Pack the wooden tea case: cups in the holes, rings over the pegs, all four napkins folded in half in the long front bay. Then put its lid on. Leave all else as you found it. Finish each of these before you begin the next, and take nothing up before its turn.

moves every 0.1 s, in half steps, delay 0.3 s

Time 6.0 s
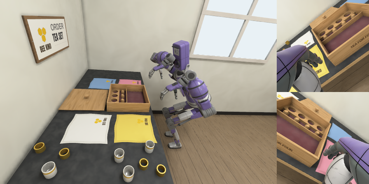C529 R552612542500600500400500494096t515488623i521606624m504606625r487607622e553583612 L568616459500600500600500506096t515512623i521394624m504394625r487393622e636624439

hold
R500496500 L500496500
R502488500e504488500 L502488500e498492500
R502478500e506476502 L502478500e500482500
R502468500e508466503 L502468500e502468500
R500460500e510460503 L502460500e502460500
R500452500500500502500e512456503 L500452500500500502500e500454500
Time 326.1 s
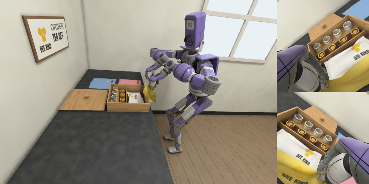C529 R533613524500600500401500489000t514542623i521554625m503552625r487548622e547569602 L538613479500600500599500511000t515458623i521446625m504448624r487451622e614571426

R460526497 L460526497
R462524496 L460524495
R460524497 L462524496
R460524497 L460524497e473506514
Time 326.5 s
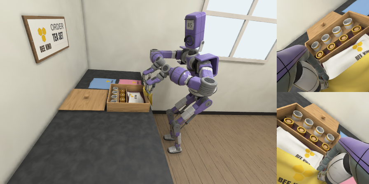C529 R527619523500600500401500489000t514542623i521554625m503552625r487548622e547570602 L532619479500600500599500511000t515458623i521446625m504447624r487451622e610574428

R460524497 L458524495
R460522497 L458522495
R460522497 L462524496
R460524497 L462522496
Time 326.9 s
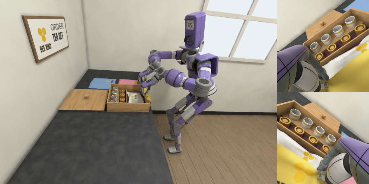C529 R517625522500600500401500489000t514542623i521554625m503552625r487548622e547574601 L522625478500600500599500511000t515458623i521446625m504447624r487451622e603576431

R460526497500500500500 L460526497500500500500
R460526497500500498500e501506484 L460528497500500498500
R462528496500500494500e501504482 L462528494500500496500
R464528496500500494500 L464528494500500494500
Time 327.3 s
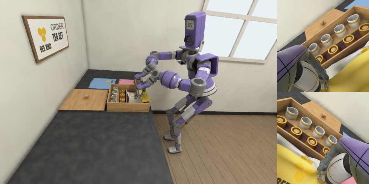C529 R509629522500600500401500489000t514542623i521554625m503552625r487548622e548576599 L514629477500600500599500511000t515458623i521446625m504447624r487451622e599579434

R468530498500500494500 L468528496501500492500
R470528498500500494500 L470528498502500494500
R474524498502500494500 L476526498500500494500
R482520497502500496500 L482522499500500496500
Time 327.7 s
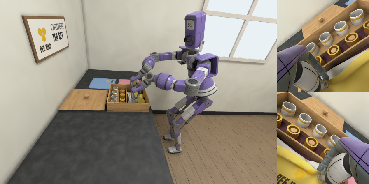C529 R500636521505600500401505489000t514542623i521554625m503552625r487548622e548579594 L505636475505600500599495511000t515458623i521446625m504447624r487451622e591582440

R488516499500500496500 L486516499500500498500
R492512499 L490510499500500498500
R494506500 L494504500
hold
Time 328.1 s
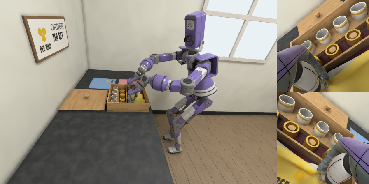C529 R495641520509600501401509489000t514542623i521554625m503552625r487548622e549580590 L500641475509600501599491511000t515458623i521446625m504447624r487451622e587584443

hold
hold
Rt502509496i499493497m501498499r500502500 Lt502490496i500507497m501501499r500499500
Rt501500499i500500499m501504500r500507500 Lt501499499i500500499m500495501r500492500
Rt501490501i500508500m500510501r500513500 Lt500509501i500492500m500490501r500489500
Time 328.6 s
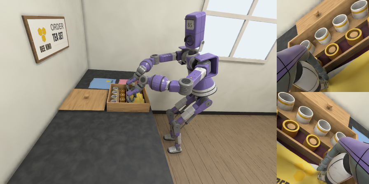C529 R494643520510599501401510489000t514542623i521554625m503552625r487548622e549581589 L499643475510600501599490511000t515458623i521446625m504447624r487451622e586584444

Rt501487501i500510500m500512500 Lt500513501i500490500m500489501r500485501
Rt501487501i500510500r501507499 Lt500513501i500490500r500490500
Rt500493500i500505500m500504500r500506500 Lt500507500i500495500
Rt500498500r500505500
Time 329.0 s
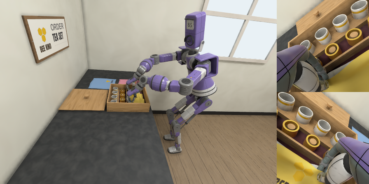C529 R494643520510599501401510489005t515538624i521558625m504559625r487557622e549581589 L499643475510600501599490511005t515462624i521442625m504441625r487443622e586584444

hold
hold
hold
hold
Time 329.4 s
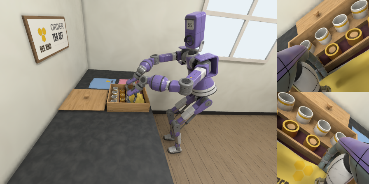C529 R494643520510599501401510489021t515529624i521565625m504565625r487565622e549581589 L499643475510600501599490511021t515472624i521435625m504436625r487435622e586584444

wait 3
R498488498 L500490500
R498476498500500502500 L498478498500500502500
R500462500500500506500 L498462498500500506500
R502452502500500508500 L502452500499500508500e507478486
R506446502500500508500e493470516 L506446502499500508500e511474483
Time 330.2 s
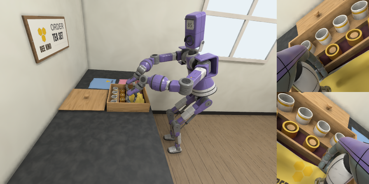C529 R494641520510600501401510489021t515529624i521565625m504565625r487566622e549581589 L499641475510600501599490511021t515472624i521435625m504436625r487435622e586584444

R510446501498500506500e495470518 L510446499500500506500
R510454501498500506500e497476516 L512454499500500506500
R510464503e497480510 L512464501
R510472501500500502500 L510472501500500502500
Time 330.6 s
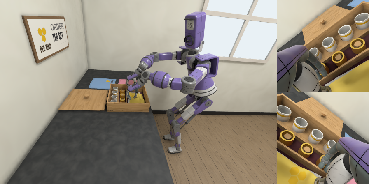C529 R494630520504600501401504489021t515529624i521565625m504565625r487566622e548576592 L499631475504600500599496511021t515472624i521435625m504436625r487435622e588580441

R508482501500500502500 L508480500500500502500
R504490500
L502498500
hold
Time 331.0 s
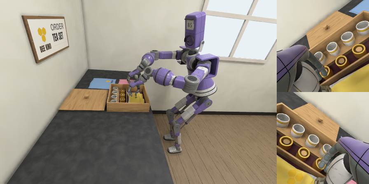C529 R497623521501600500401501489021t515529624i521565625m504565625r487566622e547571595 L502623475501600500599499511021t515472624i521435625m504436625r487435622e591576438

hold
R501500514t500497500i500503500m500503500r500503500 L499500514t500503500i500497500m500496500r500496500
R502500528t500491500i500508500m500509500r500509500 L500498528t500509500i500491500m500490500r500490500
R501498546t500486500i500514500m500514500r500514500 L499496546t500514500i500486500m500486500r501490500
R500496558500502500500t500484500i500515500m500515500r500515500 L498496558t500515500i500485500m500485500r500485500
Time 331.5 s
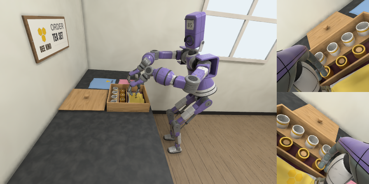C529 R497622521501600500401501489021t515529624i521565625m504565625r487566622e547571595 L502622475501600500599499511021t515472624i521435625m504436625r487435622e591576438

R500496568t500489500 L498496568
R500496572e510492567 L498496572498502502500
R501496578e514490571 L499496578
R501496576e516494565 L499496574
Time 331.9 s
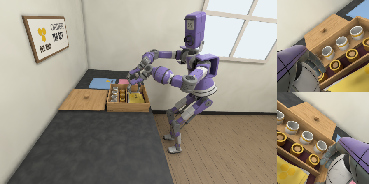C529 R497622530500600500401500490047t515516624i521578625m504578625r487579622e547571604 L502622484501600501599499511047t515484624i521422625m504422625r488423622e587577441

R500496570500502500500e518498561 L498494570
R500496564e519498555 L500494566
R499496556e519496547 L500496558
R501498546 L499498546
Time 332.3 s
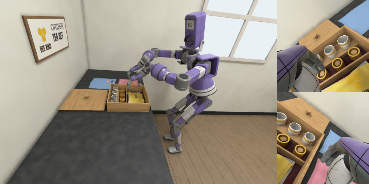C529 R497621548500600500400500490058t515510624i521583625m504583625r487584622e551570622 L501621502500600500600500510058t515490624i521417625m504417625r487416622e577578451

R500500534 L500500534
R499498524 L499498524500502500500
R501498512 L499498512
L500500504
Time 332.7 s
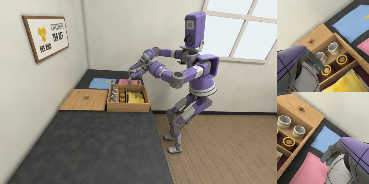C529 R497620559500600500400500491058t515510624i521583625m504583625r487584622e554569630 L501620513500600500600500510058t515490624i521417625m504417625r487416622e573578456

hold
hold
hold
R499502490t500505500i500497500m500497500r500497500 L501500488t500496500i500503500m500502500r500503500
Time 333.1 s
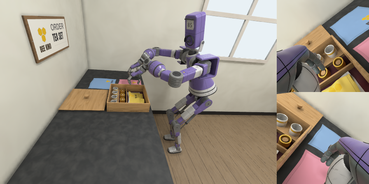C529 R497620562500600500400500491058t515510624i521583625m504583625r487584622e555569632 L501620516500600500600500509058t515490624i521417625m504417625r487416622e572579459

R501502476500500498500t500510500i500491500m500492500r500492500 L502500476500500498500t500491500i500509500m500508500r500508500e509492483
R504500462500500496500t500513500i500488500m500488500r500488500 L504500464502498496500t500487500i500512500m500512500r500512500e515490477
R505498452502500494500t500511500i500488500m500488500r500488500 L505500452502498494500t500488500i500512500m500512500r500512500
R506500441501500492500t500510500i500489500m500488500r500488500 L506500443501500492500t500490500i500511500m500512500r500513500
R506502437500498492500t500509500i500491500m500495500r500495500 L508504439501500490500t500491500i500510500m500510500r500506500
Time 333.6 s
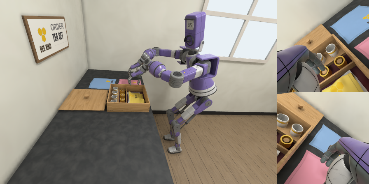C529 R497620558501600500400501491046t515517624i521577625m504578625r487579622e554570628 L501620513501600500600499509047t515484624i521422625m504421625r487421622e574577455

R508504437501498490500t500502500i500496500m500495500r500494500 L510504437501498488500t500493500i500504500m500505500r500506500
R510504437501500490500t500503500i500497500m500496500e484496441 L512502439501498488500t500498500i500503500m500503500
R514504435501500488500i500499500m500499500e486494437 L516504437501498486500t500502500i500501500m499500500
R516504437501500484500t500507498i500496499m500499499e488496433 L516506439501500484500t500497499i500503499m500502499
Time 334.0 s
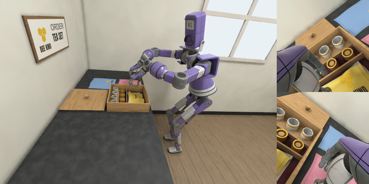C529 R499620547506600501401506490023t515528624i521565625m504566625r487566622e550570620 L503620502506600501599494510023t515473624i521435625m504435625r487434622e578577450

R516508439501500482500t500500499i500501500m500499500 L518508441501500482500t500499500i500501500m500501500
R519512445501500480500t500504499i500498500m500497500 L521512447503500480500t500498500i500501500
R521524453501498478500t500498501i500501500m500499500 L521524457503500478500t501494499i500503500m500502500
R522536465503498480500t500501501i500499500 L522538467501500478500t500499500i500499500m500500501e504502498
